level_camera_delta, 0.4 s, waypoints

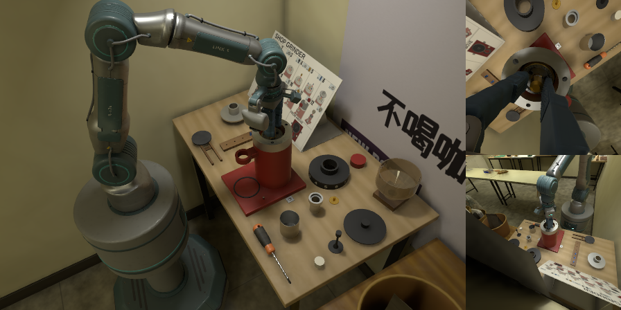R 40 740 785, -2 100 -3, -49 -3 -87, 28. Base. Camera 980, -7 73 68, 100 10 0

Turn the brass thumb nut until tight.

R502500501500493500485 B500500500
